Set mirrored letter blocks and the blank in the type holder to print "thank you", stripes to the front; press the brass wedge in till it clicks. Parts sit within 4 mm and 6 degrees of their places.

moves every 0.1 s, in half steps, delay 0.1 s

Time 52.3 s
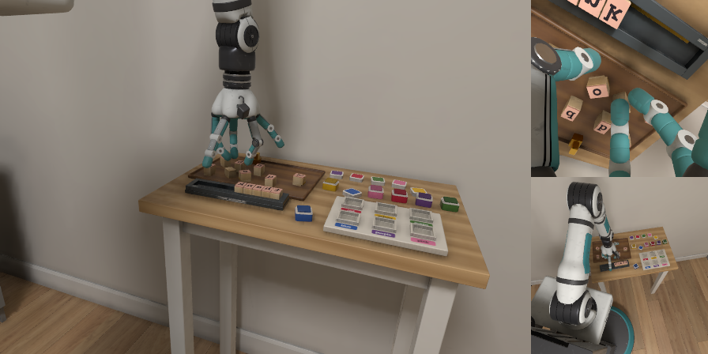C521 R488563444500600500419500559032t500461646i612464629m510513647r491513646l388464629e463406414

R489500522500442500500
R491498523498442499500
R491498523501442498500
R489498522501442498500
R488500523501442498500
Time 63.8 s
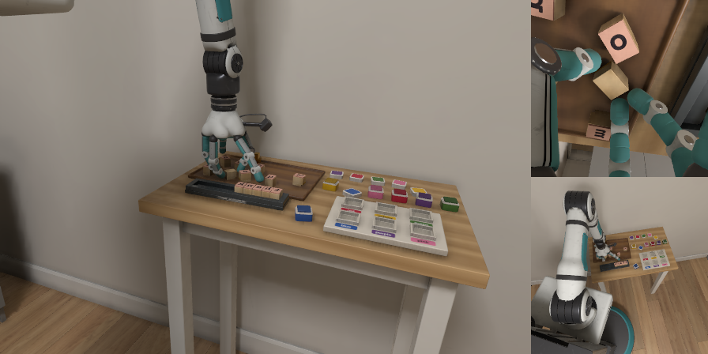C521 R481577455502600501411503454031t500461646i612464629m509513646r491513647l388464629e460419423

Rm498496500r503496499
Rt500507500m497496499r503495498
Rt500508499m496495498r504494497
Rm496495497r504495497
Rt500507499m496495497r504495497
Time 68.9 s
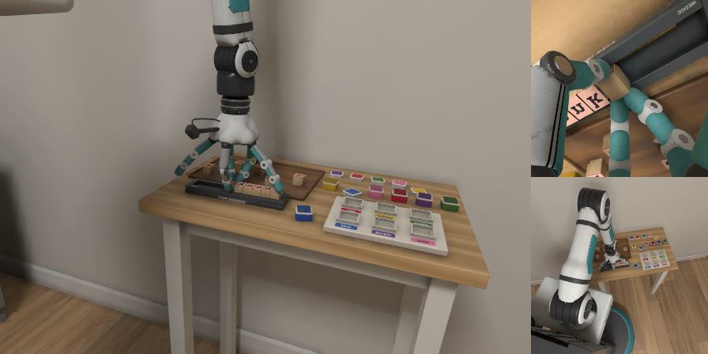C521 R488574432499600499529502596018t500473648i612464629m506510647r493510646l388464629e470413413

R502500497
hold
hold
hold
Rt500495498m502503500r498503500
hold
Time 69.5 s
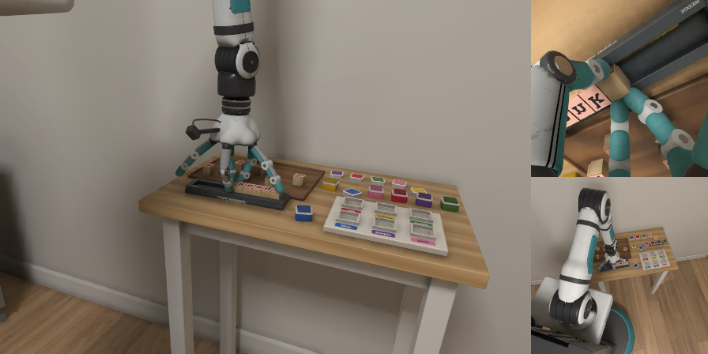C521 R488575432499600499529501596018t500473648i612464629m506510647r493510646l388464629e470414413

Rt500495498m502503500r498503500
Rt500493499m502503500r498503500
Rt500491501m502501500r499501500
Rt500494501m501500500
hold
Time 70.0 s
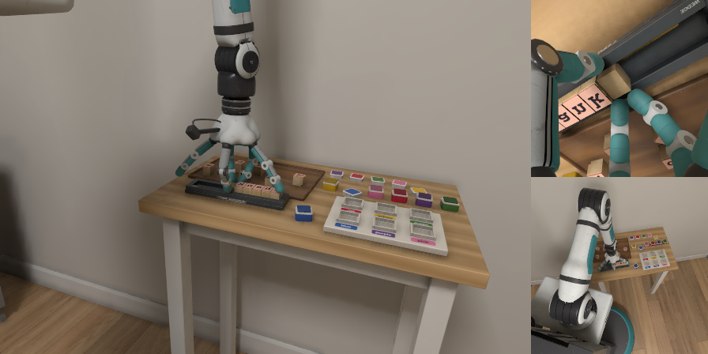C521 R488574432499600499529501596032t500462646i612464629m509514646r491514646l388464629e470414413

hold
Rt500501500
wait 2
R503466499500492500500
R508438502500480500500
R523442512500466500500
R540464519500456500500
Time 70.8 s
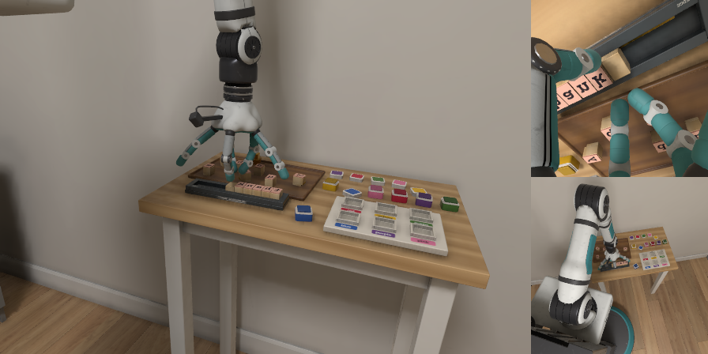C521 R491565433499600499515501599031t500461646i612464629m509513646r491513646l388464629e468407410

R550482525500450500500
R550494525500450500500
R547498523500450500500
R545498522501448498500
R545498522501448498500
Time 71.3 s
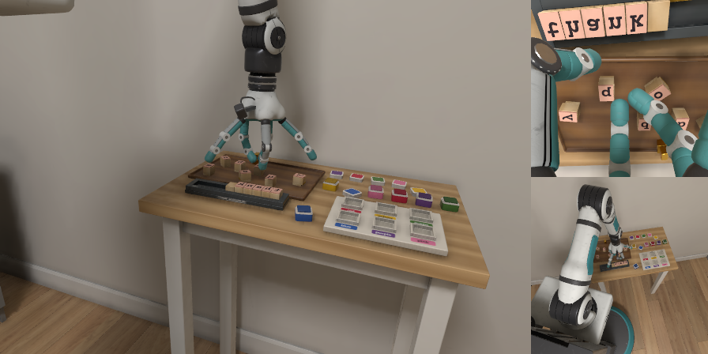C521 R504563440500600498468501595031t500461646i612464629m509513646r490513646l388464629e471410409

R546498525500448500500
R546498525500448500500
R549498524501448498500
R550500525503450499500
R550504525502452501500
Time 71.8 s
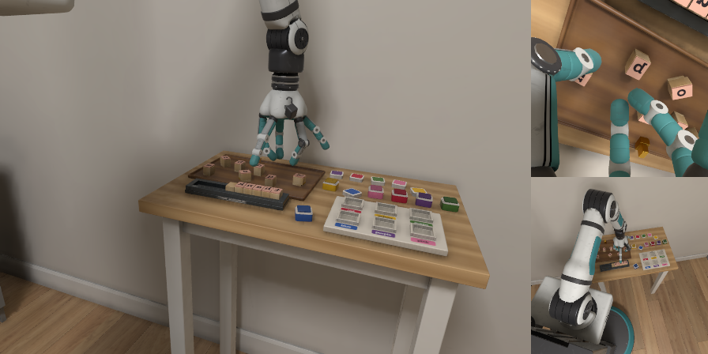C521 R517563448500600499427501569031t500461646i612464629m509513646r490513646l388464629e474416410

R542516520500458500500
R529526515501466498500
R513520505501482498500
hold
R499498497
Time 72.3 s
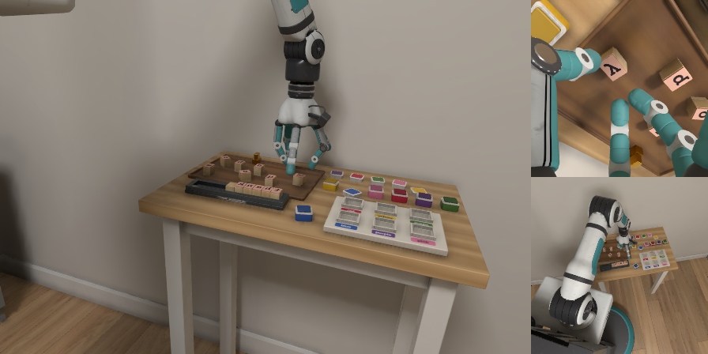C521 R524568451501600499413501549031t500461646i612464629m509513646r490513646l388464629e477424411

hold
R498500499
R498510499
R498520499500498500500
R500526500
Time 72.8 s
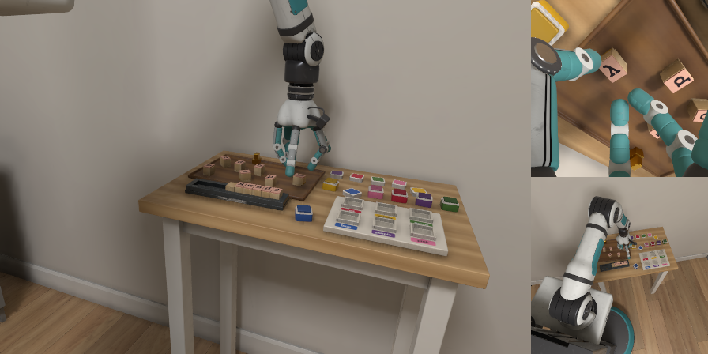C521 R523571452501600499412501548031t500461646i612464629m509513646r490513646l388464629e478426411

R500526500503500499500
R499524497
R499516497
R499508497
hold
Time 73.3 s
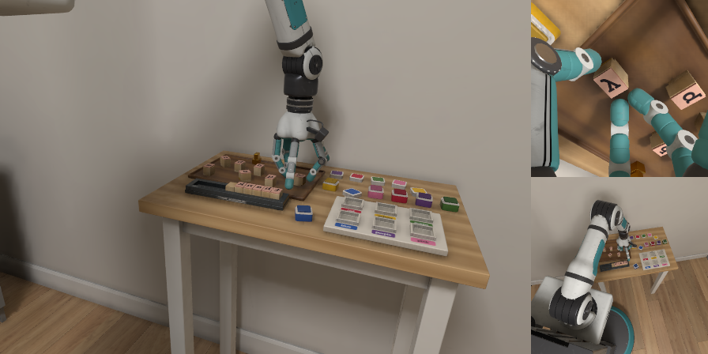C521 R523576452501600500413501548031t500461646i612464629m509513646r490513646l388464629e479430412

hold
Rt500506502m498497500r502497500
hold
Rt500507500m497496499r502496499
Rt500508499m497495498r503495498
Rm496495498r503495498
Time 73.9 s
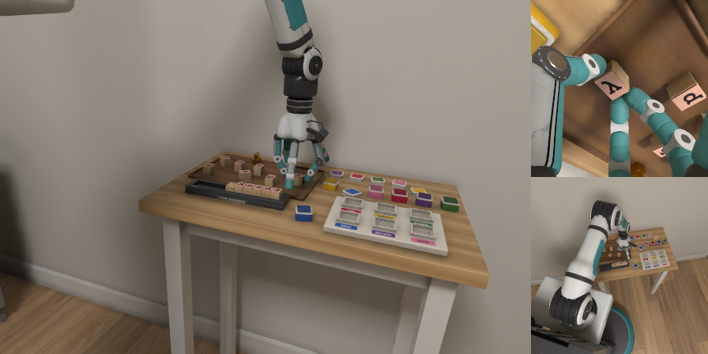C521 R523576452501600500413501548020t500469647i612464629m507510646r492510646l388464629e479430412

Rt500506499m496495497r504496498
Rt500508498m496495497r504496498
Rt500511496r505496497
Rt500513494
Rt500513494r504495497
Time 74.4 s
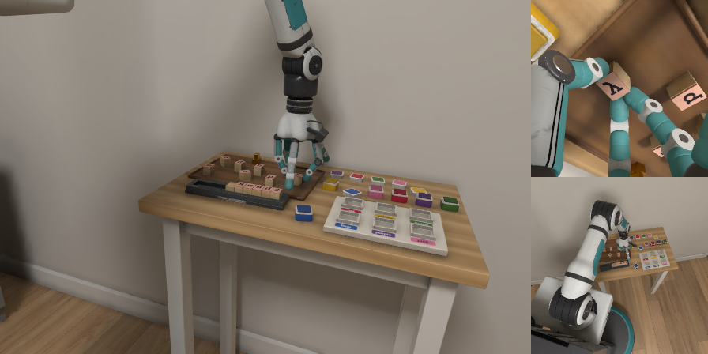C521 R523576452501600500413501548018t500472648i612464629m507509646r494510646l388464629e479430412

Rt500513494
Rt500513494m496494496
R499494497
R499466497500506500500
R495438497500514500500
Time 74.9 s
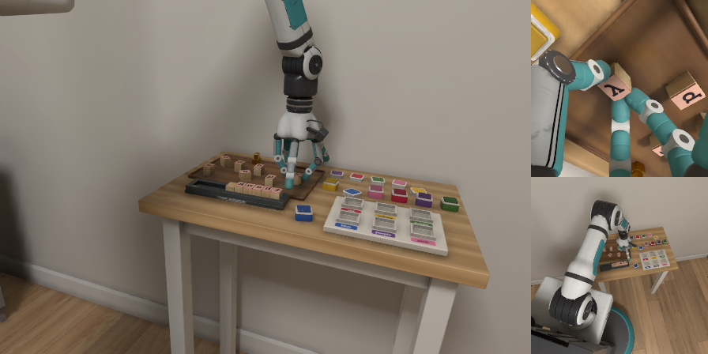C521 R523571452501600500414501551018t500474647i612464629m507511647r493511647l388464629e478428411

R480432491500530500500
R462446482500542500500
R450468478499548502500
R445486475501548503500
R446496473502548501500
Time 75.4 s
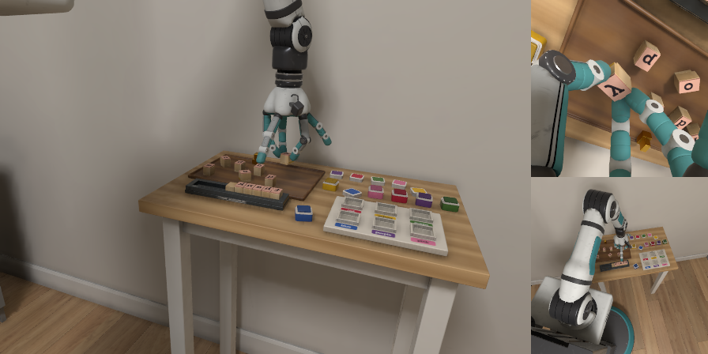C521 R513562447501600500438500578018t500474647i612464629m507511647r493511647l388464629e473413409

R448498474500548500500
R447498476499548502500
R447498476501548503500
R447498476502548501500
R447500476500546500500
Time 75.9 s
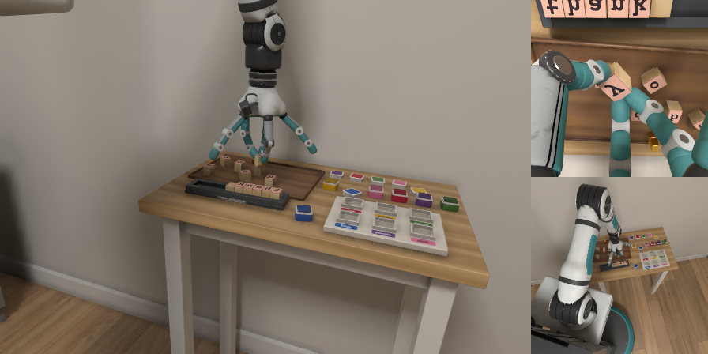C521 R499562441500600500478500598018t500474647i612464629m507511647r493511647l388464629e468407409

R447498476500546500500
R445500475502546501500
R444506474502544501500
R447516476500542500500
R465534481500534500500
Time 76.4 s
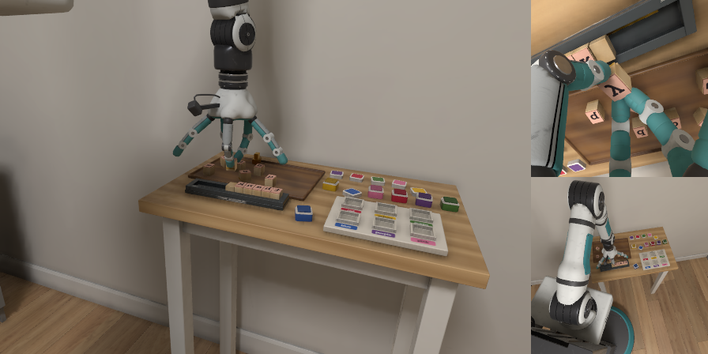C521 R484563435501600501520499598018t500474647i612464629m507511647r493511647l388464629e464404411

R481546489502524501500
R494532494502512501500
R499510497
R499498497500500500500
hold
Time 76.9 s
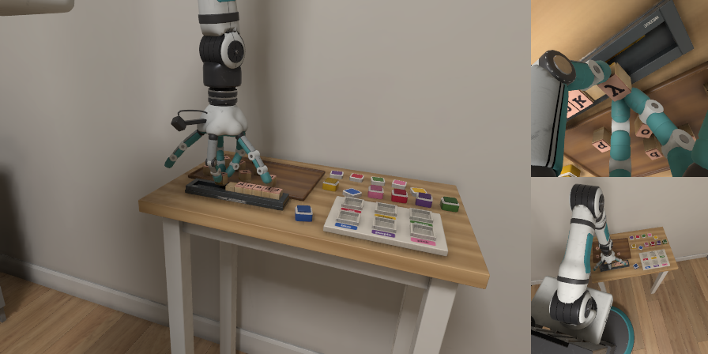C521 R482570434501600501531499595018t500474647i612464629m507511647r493511647l388464629e465409414

hold
R501500498
R502502497504502498500
R504506493508504495500
R505506491509502493500
R503506495
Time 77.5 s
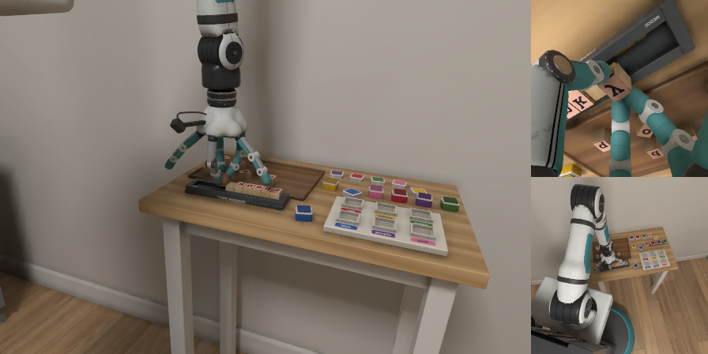C521 R483571434504600505533494594018t500474647i612464629m507511647r493511647l388464629e466409414

R501508498
R501508498
R502506497
R504504498
R504504498
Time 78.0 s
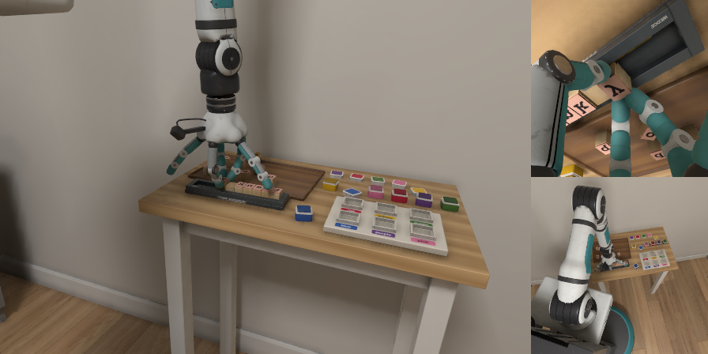C521 R483573433504600505533494594018t500474647i612464629m507511647r493511647l388464629e467411414

R502504497
R502502497
hold
hold
Rt500493500m502502500r499502500
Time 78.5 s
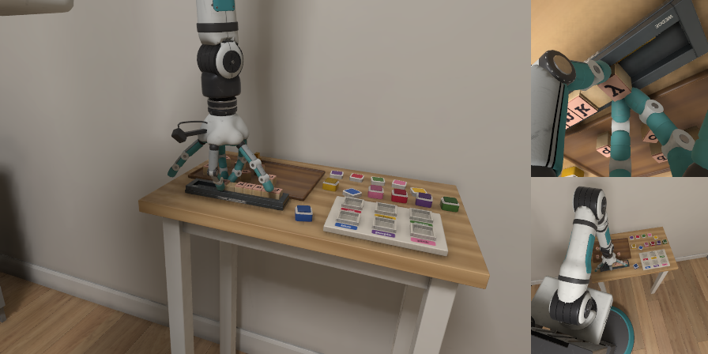C521 R484574433504600505532494594018t500474647i612464629m507511647r494511647l388464629e467412414

Rt500495498m502503500r498503500
Rt500495498m502503500
Rt500493499
Rt500492501m501500500r499500500
Rt500494502
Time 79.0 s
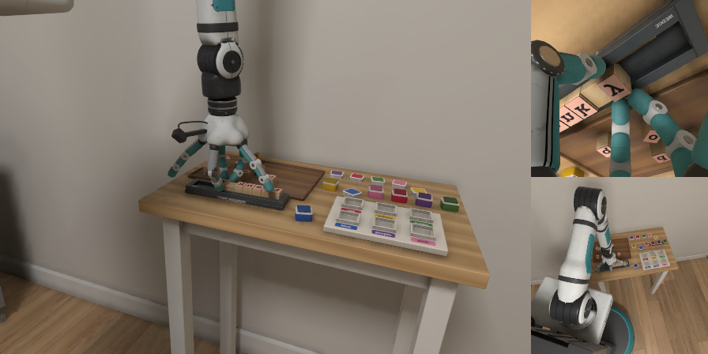C521 R484574433504600505533494594030t500464645i612464629m509514647r492514647l388464629e467412414

hold
hold
hold
R501470498500508500500
R505442503500516500500
R513444517497530501500r499500500
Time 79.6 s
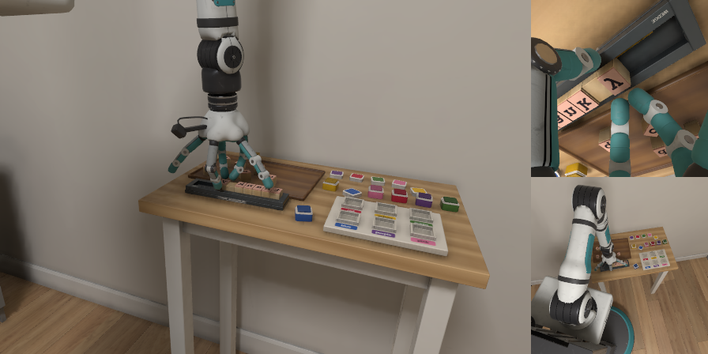C521 R484568434505600505538493592032t500461647i612464629m510513647r491513647l388464629e465407412

R518464532496542502500
R525482540496546502500
R527492541496548502500
R525496540496548502500
R525498540496548502500
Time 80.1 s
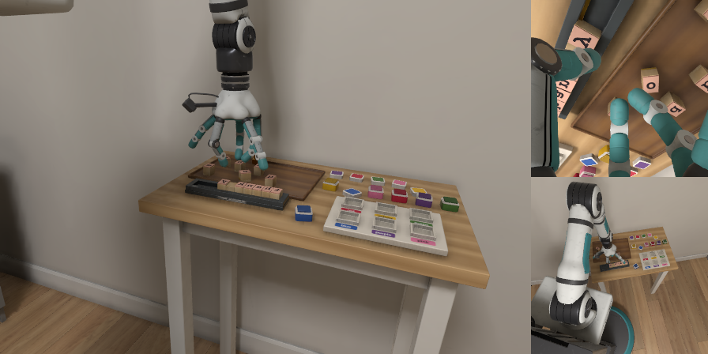C521 R490563444503600500573498569032t500461647i612464629m510513647r490513647l388464629e463407414

R525500540496548502500
R525504540497546501500
R520516533499538502500
R514526520501528503500
R508520507500516500500
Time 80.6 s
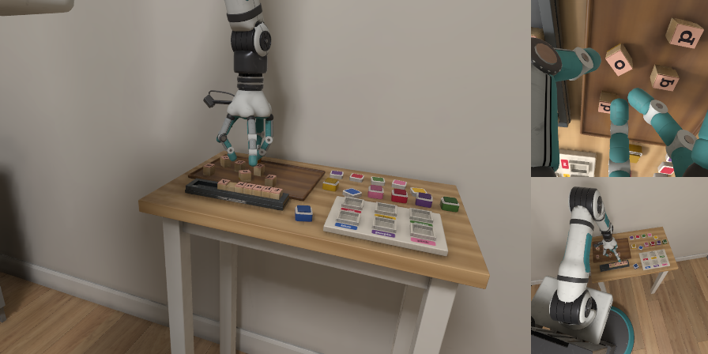C521 R496567454500600496593501537032t500461647i612464629m510513647r490513647l388464629e465415418

R502506501500506500500
hold
hold
R500508496503494499500
R499520495503490499500
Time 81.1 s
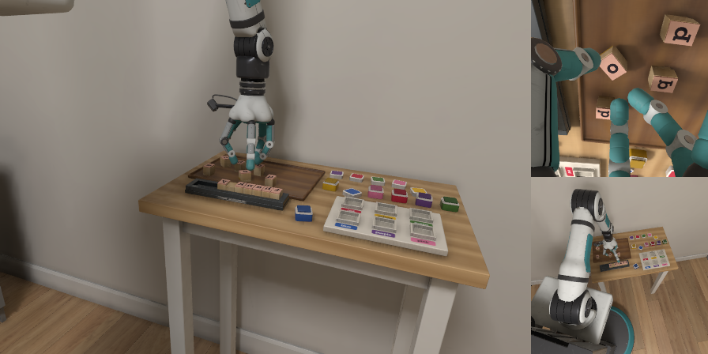C521 R496570454501600497593501537032t500461647i612464629m510513647r490513647l388464629e466416418

R499526495500492500500
R499524497500494500500
R499522497
R501516498
hold
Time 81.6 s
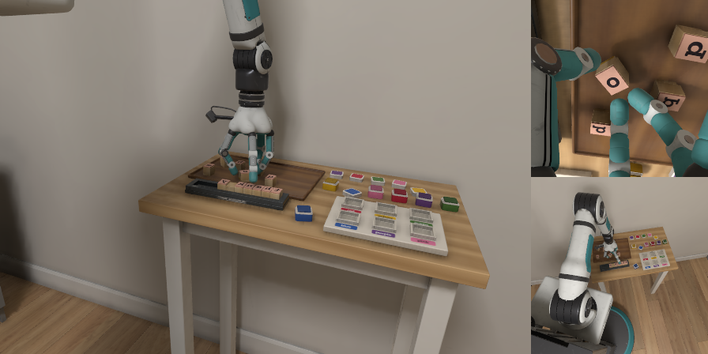C521 R496575454501600496592501540032t500461647i612464629m510513647r490513647l388464629e467422420

hold
hold
R499498497
Rt500506501m498497500r502497500
Rm497496499r503496499
Rt500507500m497495498r504495498
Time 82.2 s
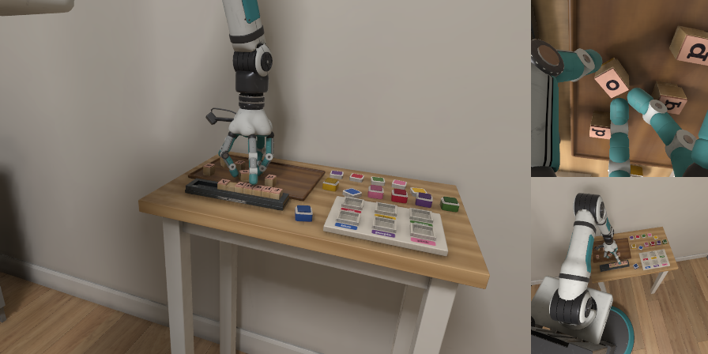C521 R496576454501600497592501540024t500466648i612464629m508511646r492511647l388464629e467422420

Rt500508499m496495497r504494497
Rm496495497r504494497
Rt500507499m496495498r504495497
Rt500510498r505495496
Rt500511497r505495496
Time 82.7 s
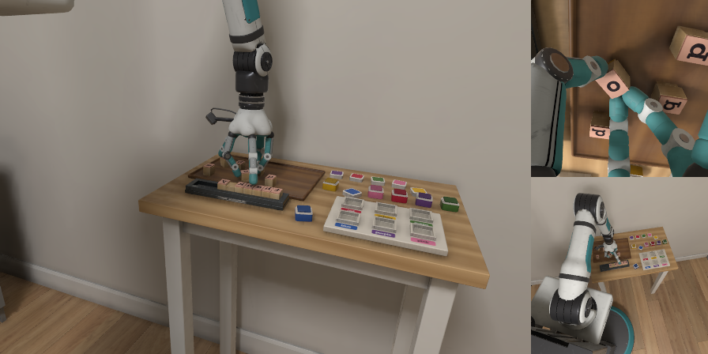C521 R496576454501600497592501540018t500471648i612464629m507509646r494508646l388464629e467422420

Rt500513495m496496497
Rt500514494
hold
Rm496494496r504493496
hold
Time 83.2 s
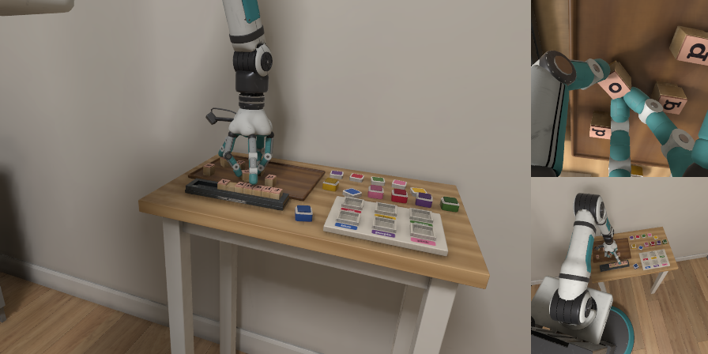C521 R496576454501600497592501540018t500473648i612464629m507510647r494510646l388464629e467422420

R499494497
R499468497500496500500
R499442495500488500500
R488434486501472498500
R473444470501460498500
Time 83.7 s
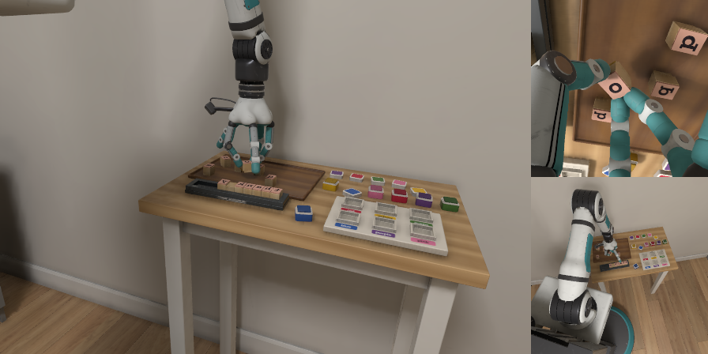C521 R495566453502600497587500549018t500473648i612464629m507510647r494510647l388464629e464413417

R462464461500452500500
R458484457500450500500
R456496453500450500500
R456500453500452500500
R454506452500452500500
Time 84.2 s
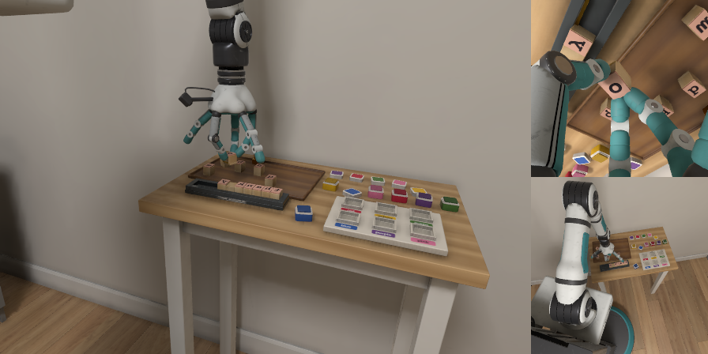C521 R484562442503600499556499583018t500473648i612464629m507510647r494510647l388464629e460403414

R458516454502454501500
R470534468502466501500
R486546485500480500500
R496532495500490500500
hold
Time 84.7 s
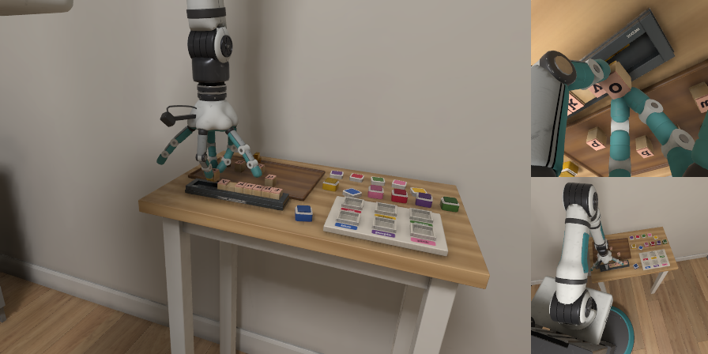C521 R478570435503600500531499595018t500473648i612464629m507510647r494510647l388464629e461408416

R500498496
R500498496500500500500
hold
hold
R501504498500498500500
R504508498500496500500
